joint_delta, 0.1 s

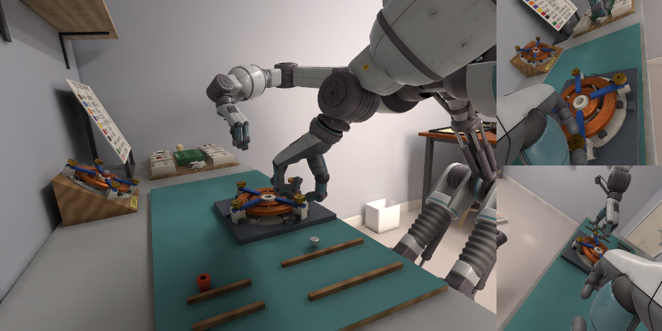R joints 147 69 -118 105 132 -66 -66, 641 -316 124, 0 0 -100, -1 100 0, 17, tips 24 32 133, 25 84 135, 9 54 92. L joints 164 40 -146 123 87 -18 27, 638 98 68, -1 1 -100, -62 79 1, 14, tips 25 -34 133, 26 -82 135, 9 -54 92. Torso joints 363. Base. Camera 923 626 313, -30 -92 -25, -94 33 -9

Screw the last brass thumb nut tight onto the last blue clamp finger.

R500499500500500501501499t499501500i500500500m500500500 L464535557524334408717501t500500500i500500500m500500500 B500500500
